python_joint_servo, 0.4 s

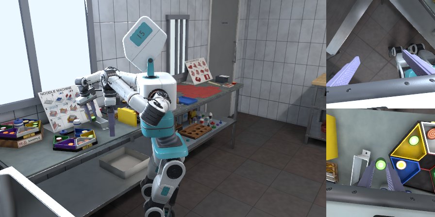R joints 98 34 -95 92 -79 103 -72, 448 -197 986, -18 -16 -97, 74 63 -24, 33. L joints 124 76 -90 126 117 -111 55, 300 320 1106, 0 0 -100, 0 -100 0, 128. Torso joints 373. Base. Camera 250 1572 1626, -15 -93 -32, -99 16 0
right.servo_j([1.717, 0.595, -1.653, 1.601, -1.383, 1.799, -1.265])
right.gripper.move(0.033)
left.servo_j([2.158, 1.329, -1.570, 2.207, 2.043, -1.934, 0.966])
left.gripper.move(0.128)
torso.move(0.373)
base.move(0.000, 0.000, 0.000)

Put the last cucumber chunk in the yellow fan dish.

right.servo_j([1.664, 0.341, -1.681, 1.383, -1.408, 1.761, -1.308])
left.servo_j([2.160, 1.327, -1.569, 2.206, 2.046, -1.935, 0.968])
